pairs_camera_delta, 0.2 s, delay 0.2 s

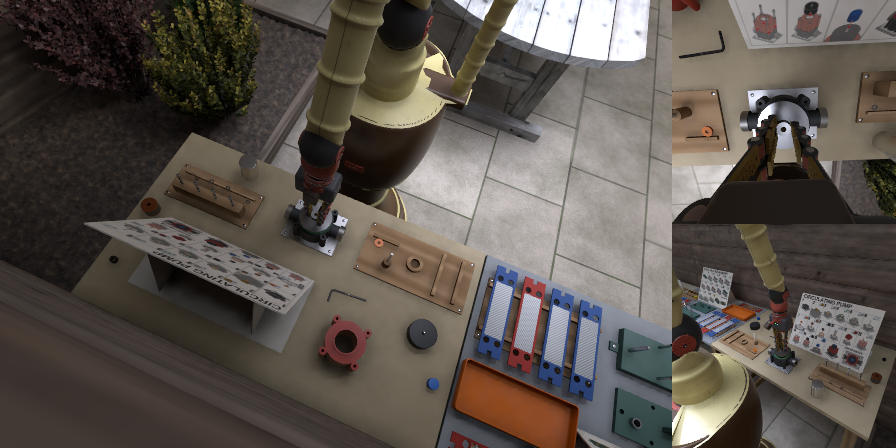R -51 -28 959, -8 42 90, -92 -39 10, 22. Base. Camera 1756, 8 -42 -91

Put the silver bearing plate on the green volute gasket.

position x=-1 y=-2 z=+2 rotation rx=+0.3 ry=-0.1 rz=+0.1 grip=-9 | base forward=+0 left=+0 turn_left=+0.0
